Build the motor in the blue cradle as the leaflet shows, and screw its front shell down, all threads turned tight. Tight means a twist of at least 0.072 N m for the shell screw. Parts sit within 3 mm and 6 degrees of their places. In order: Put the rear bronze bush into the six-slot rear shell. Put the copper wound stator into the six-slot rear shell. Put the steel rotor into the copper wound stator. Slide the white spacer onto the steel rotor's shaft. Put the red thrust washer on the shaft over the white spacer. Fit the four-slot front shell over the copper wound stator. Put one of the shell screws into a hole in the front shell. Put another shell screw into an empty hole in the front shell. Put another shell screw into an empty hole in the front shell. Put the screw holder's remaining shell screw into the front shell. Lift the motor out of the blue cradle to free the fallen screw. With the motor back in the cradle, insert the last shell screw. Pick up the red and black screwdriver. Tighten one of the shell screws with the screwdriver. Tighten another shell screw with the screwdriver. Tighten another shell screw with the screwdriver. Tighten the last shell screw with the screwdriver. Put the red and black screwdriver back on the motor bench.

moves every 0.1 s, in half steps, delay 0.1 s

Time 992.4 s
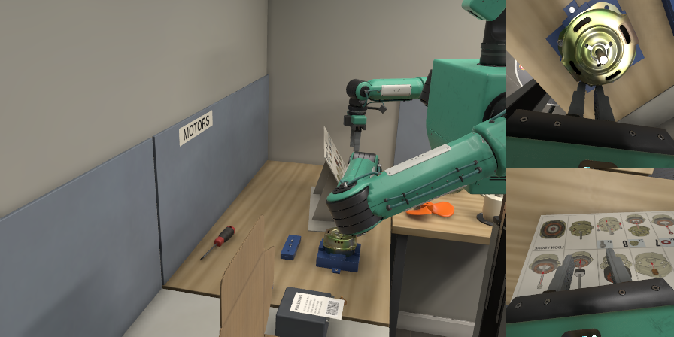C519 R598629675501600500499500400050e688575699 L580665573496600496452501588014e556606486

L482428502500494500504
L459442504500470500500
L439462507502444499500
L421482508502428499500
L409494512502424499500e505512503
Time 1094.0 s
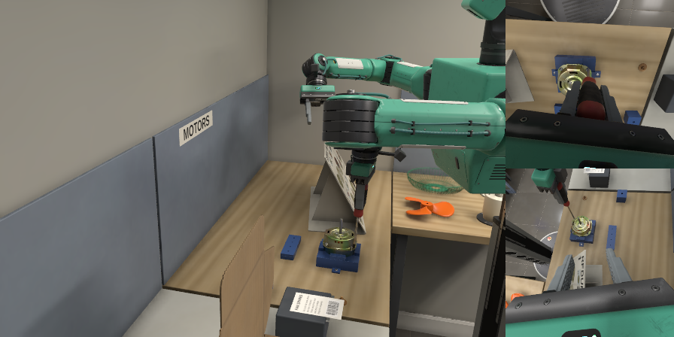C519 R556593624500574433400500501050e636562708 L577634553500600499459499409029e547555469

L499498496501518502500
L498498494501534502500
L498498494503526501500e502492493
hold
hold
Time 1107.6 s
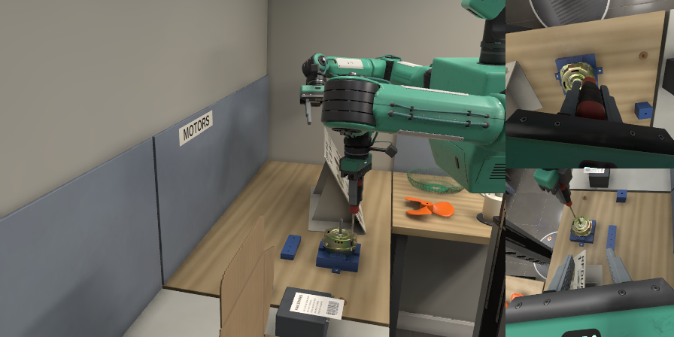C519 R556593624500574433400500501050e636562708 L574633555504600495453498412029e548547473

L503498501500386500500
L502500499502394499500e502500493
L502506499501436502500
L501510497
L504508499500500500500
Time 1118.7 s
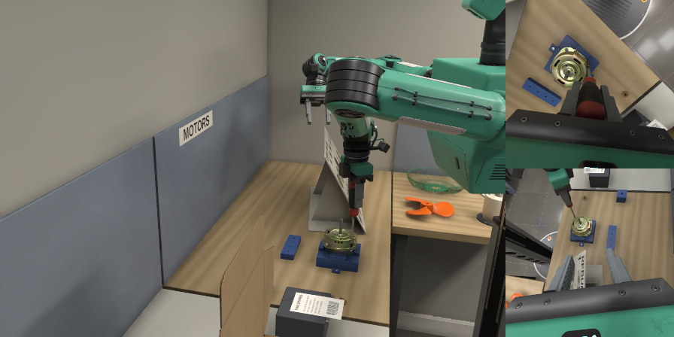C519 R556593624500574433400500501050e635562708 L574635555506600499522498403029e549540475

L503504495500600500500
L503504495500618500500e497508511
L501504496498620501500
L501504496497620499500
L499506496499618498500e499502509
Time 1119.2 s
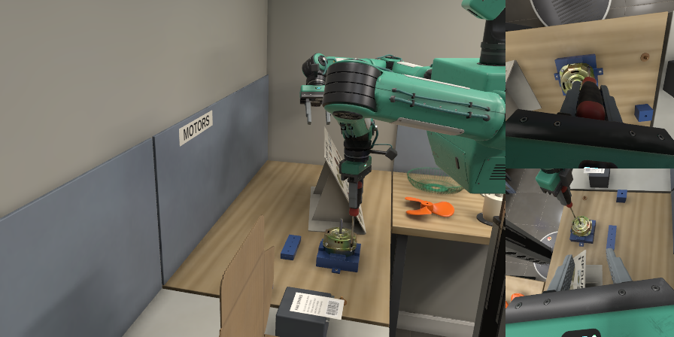C519 R556593624500574433400500501050e635562708 L574635555503600494428498430029e548541477

L499506496500620500500
L501506496500620500500
L499506496500620500500
L499506498500620500500e499500503
L499506498500618500500
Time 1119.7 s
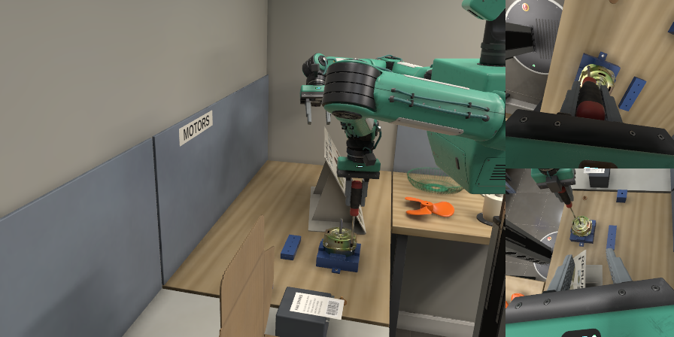C519 R556593624500574433400500501050e635562708 L574635554498600494403499523029e548541478

L500506500500618500500
L500506500500620500500e501500496
L500506500499620498500
L500506500499620498500
L502506499500620500500e500500492
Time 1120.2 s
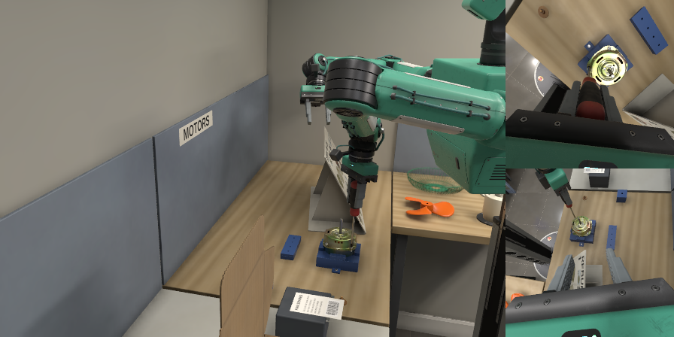C519 R556593624500574433400500501050e635562708 L573635555495600498477500597029e549540477

L502506499502620499500
L503506501500620500500
L503506501500620500500e500502494
L504506501499620498500
L504506499499618498500
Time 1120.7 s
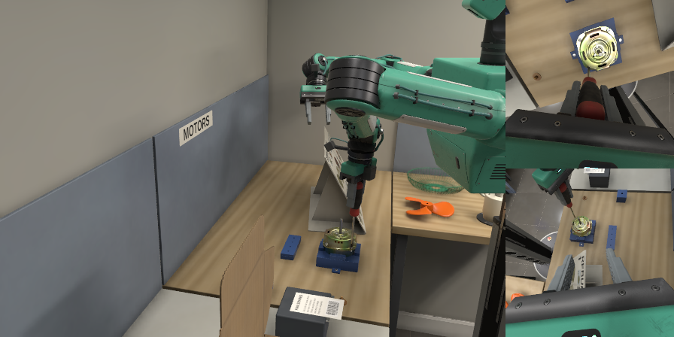C519 R556593624500574433400500501050e635562708 L573635556498600504584499555029e549539474

L506504498502610499500e500504494
L503498497502562499500
L504492499500506500500
L502490499500448500500
L501494497501408502500
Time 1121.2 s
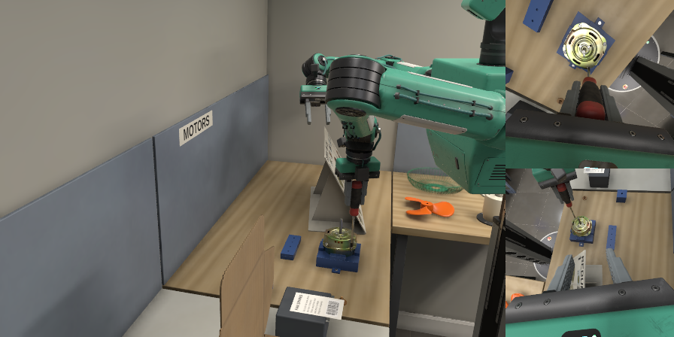C519 R556593624500574433400500501050e635562708 L574634556500600505596499527029e549538473

L501498496501390502500
L501498496501388502500e499496511
L501498497501386502500
L501498497501386502500e500496513
L503500495502386499500
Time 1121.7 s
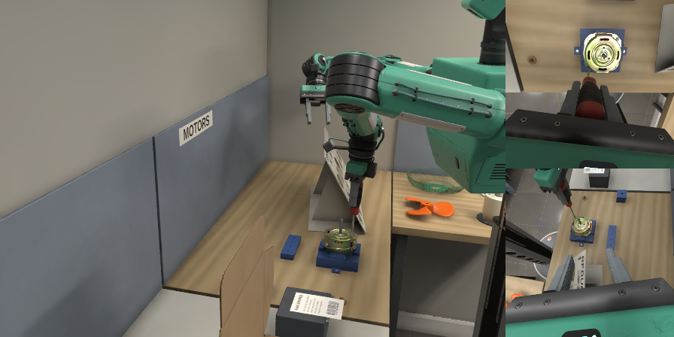C519 R556593624500574433400500501050e636561708 L573634555495600502534500594029e549537475

L503498495503388501500
L503498495501386502500e498502513
L503498497500386500500
L503498497500388500500e499502509
L503500497501388502500
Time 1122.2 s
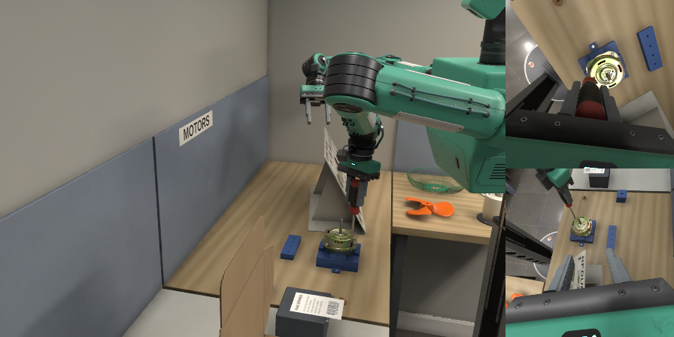C519 R556593624500574433400500501050e636561708 L573634555496600496434500575029e549538478

L503498497501386502500e500502506
L505498496501386502500
L505498496501386502500e501498502
L506500498501386502500
L504498499501388502500
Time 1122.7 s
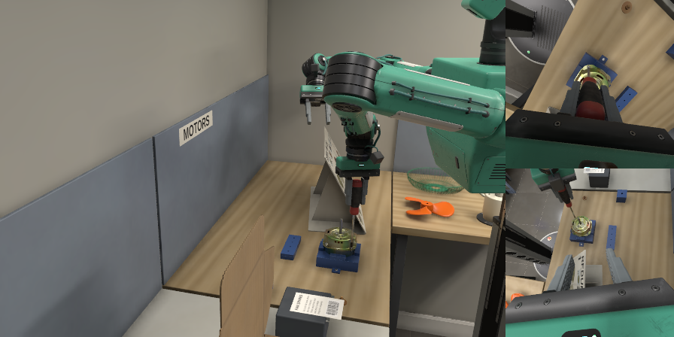C519 R556593624500574433400500501050e636561708 L574634554500600493403499477029e549537479

L504498499501386502500e501498496
L504498499501386502500
L504498499501386502500e503492495
L503498501501386502500
L502498499501396502500
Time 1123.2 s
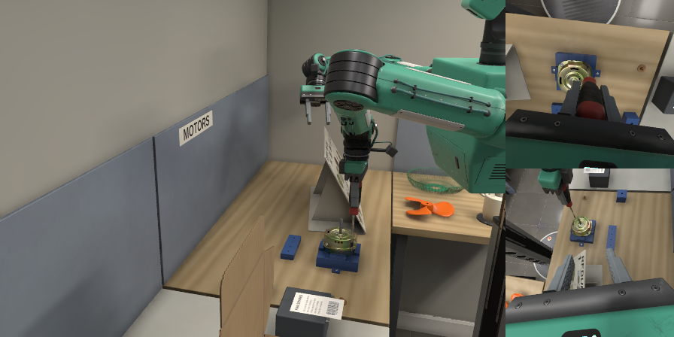C519 R556593624500574433400500501050e636562708 L574634555505600496474498403029e549536477

L502506499500438500500
L501512497500480500500
hold
hold
L501506497500538500500e498504507
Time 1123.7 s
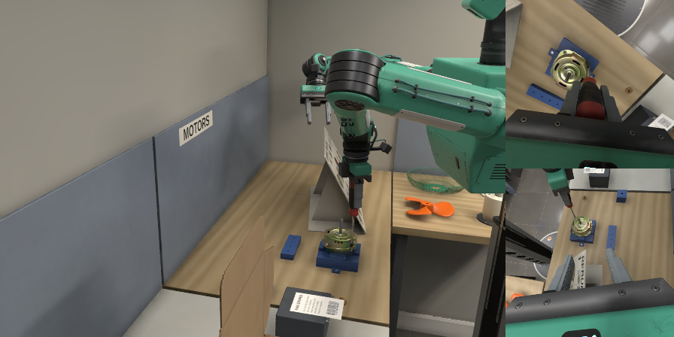C519 R556593624500574433400500501050e636562708 L574635555506600498512498401029e549536477

L501506496500574500500
L503506495500586500500
L501506496500588500500
L501506496500588500500e498506507
L501506496500588500500
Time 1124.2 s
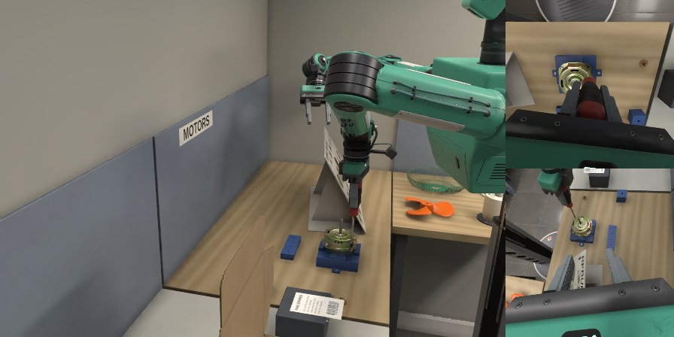C519 R556593624500574433400500501050e635562708 L574635555504600495441498419029e549537478

L501506496500588500500
L501506496500588500500
L501506496500588500500e499506509
L501506497500588500500
L499504498500588500500
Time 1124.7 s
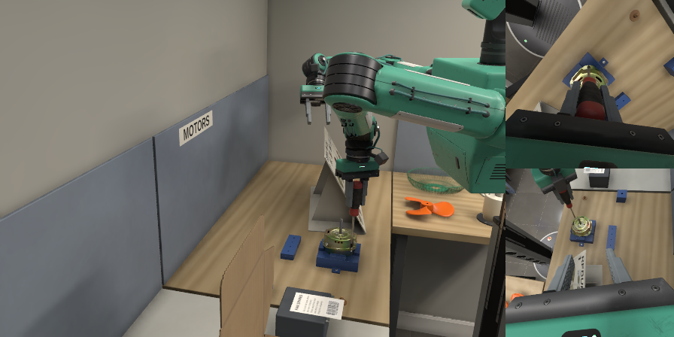C519 R556593624500574433400500501050e635562708 L574635554500600493402499479029e549538479

L499504498500588500500e499504503
L499504498500588500500
L499504498500588500500
L500504500500588500500e500500500
L500504500500590500500
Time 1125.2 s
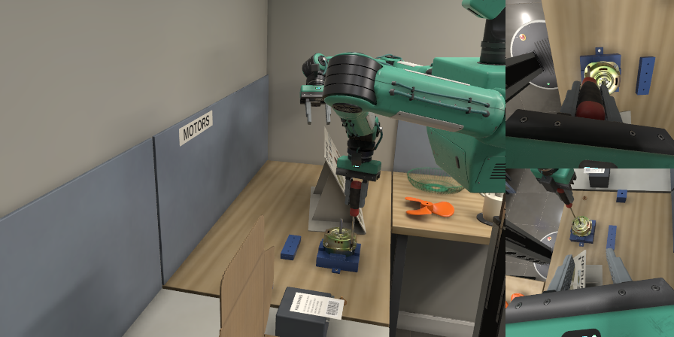C519 R556593624500574433400500501050e635561708 L574635555496600495418500557029e549538479

L502504499500590500500
L502504499502584499500
L501498497500482500500e501500502
hold
hold
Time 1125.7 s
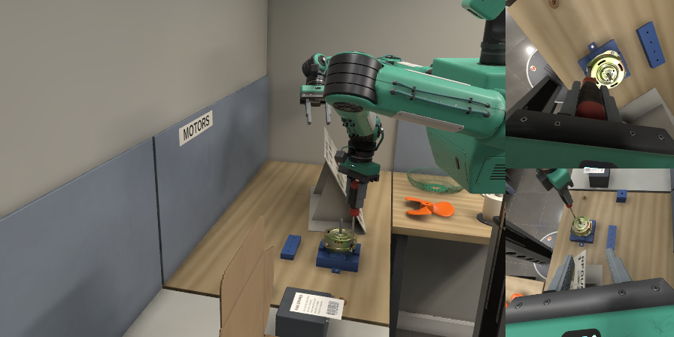C519 R556593624500574433400500501050e635562708 L573635555496600496440501580029e549537479

hold
hold
L501500497503540501500
L501502497503572501500
L502502499503552501500
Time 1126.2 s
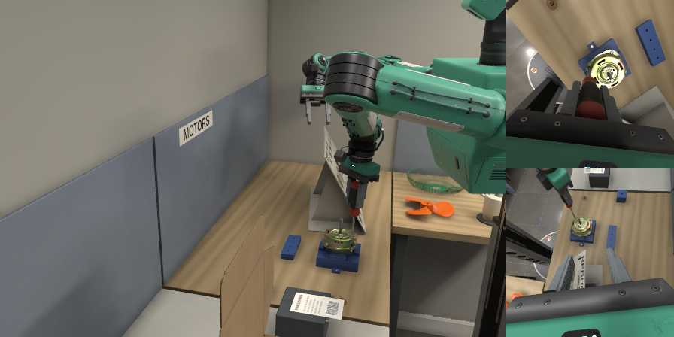C519 R556593624500574433400500501050e635562708 L573635555495600498457500590029e549537478

hold
L502502499500504500500
hold
hold
L501500497503494501500
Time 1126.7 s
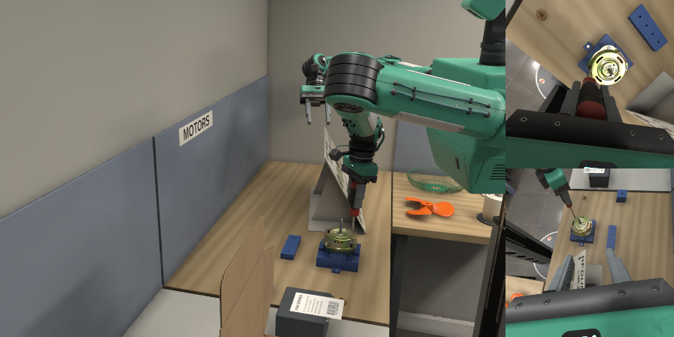C519 R556593624500574433400500501050e635562708 L573635555494600498470500596029e549538478

L501498497503486501500
L502490499
L502478499500490500500
L500460500501460502500e506474498
L497448499501424502500e510464499
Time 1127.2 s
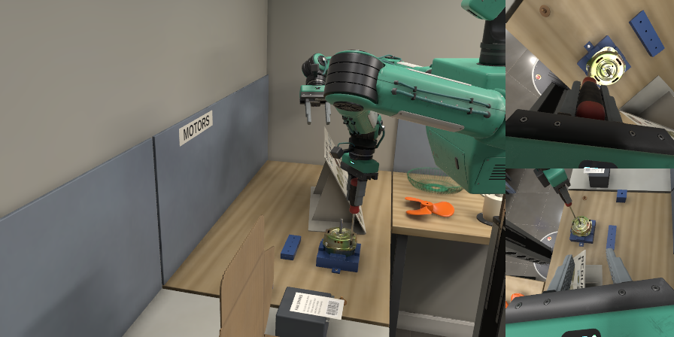C519 R556593624500574433400500501050e635562708 L573632555494600498459499591029e549537477

L489460504500404500500e508472504
L480482510500396500500e502490512
L473494515501392502500e500492515
L470496518501392502500e501494516
L473496521501392502500e500496521
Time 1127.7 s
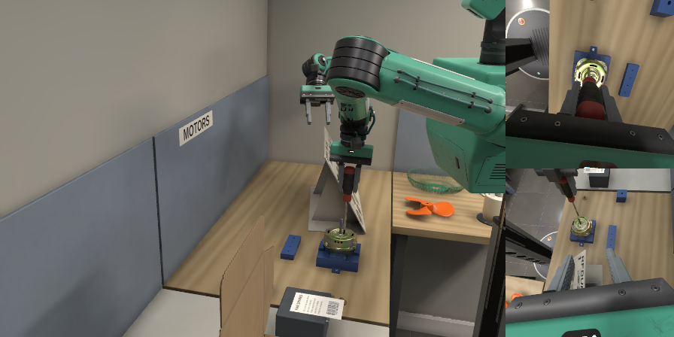C519 R556593624500574433400500501050e636561708 L568625558497600493402499520029e551530479

L479496521501392502500e501496523
L484498522501394502500e501494523
L489498524501394504500e502494527
L494498527501392504500e504488526
L498500526503392501500e507486527
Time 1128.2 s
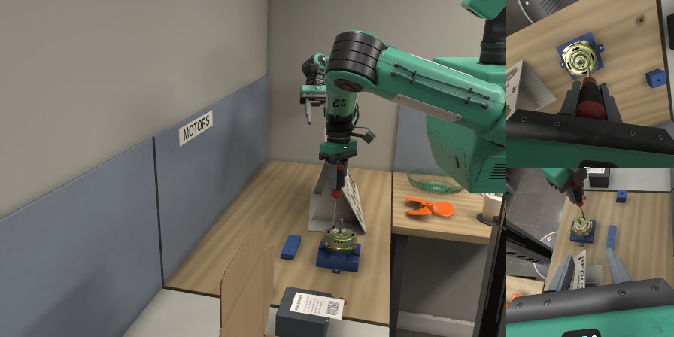C519 R556593624500574433400500501050e636561708 L562625566503600494439497421029e552528486

L500498527503394501500e507484529
L503498529501394502500e508484533
L505498530500392500500e511480534
L503500530502394499500e513478536
L502504527503402501500e513480536
